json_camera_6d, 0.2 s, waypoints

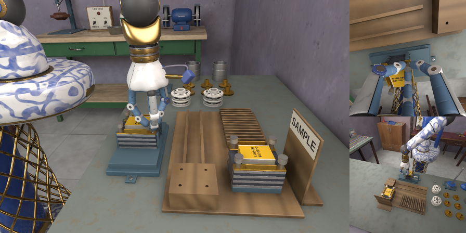R -54 12 540, 4 88 48, -70 37 -61, 12, tips 0 -14 146, 12 7 146, -12 7 146. Base. Camera 355, -3 -88 -47
{"arm": {"position": [-0.054, 0.012, 0.540], "rotation": [0.716, 0.308, -0.626, -0.697, 0.371, -0.614], "gripper": 0.012, "thumb": [0.000, -0.014, 0.146], "index": [0.012, 0.007, 0.146], "middle": [-0.012, 0.007, 0.146]}, "base": [0.000, 0.000, 0.000]}

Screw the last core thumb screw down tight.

{"arm": {"position": [-0.054, 0.011, 0.540], "rotation": [-0.144, 0.480, -0.866, -0.989, -0.030, 0.148], "gripper": 0.000, "thumb": [0.000, -0.010, 0.144], "index": [0.009, 0.006, 0.145], "middle": [-0.007, 0.003, 0.143]}, "base": [0.000, 0.000, 0.000]}
